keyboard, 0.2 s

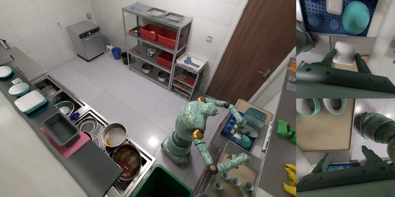R 860 1490 458, 6 97 24, -91 -4 40, 97. L 1026 1492 733, 22 95 -23, 66 -32 -68, 61. Base. Camera 2499, 1 76 65, 100 -1 0

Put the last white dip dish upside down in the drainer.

R> a18 f10 s28 k8 q5 j1 L> a5 f6 w2 i9 q3 l2 x9
